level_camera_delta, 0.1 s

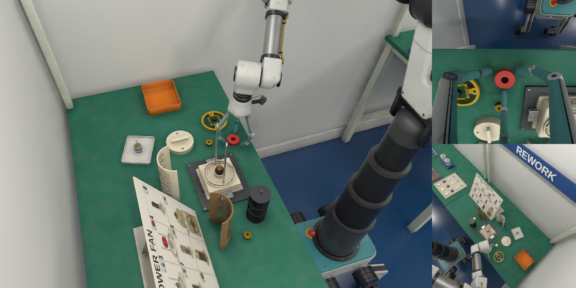R 91 966 811, -7 100 -2, -18 -3 -98, 60, tips 0 -36 199, 31 19 199, -31 18 199. Base. Camera 979, 2 78 63, 100 -3 0

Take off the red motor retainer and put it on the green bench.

R501478497500500500504t500499500i506502501m500500500 B500500500
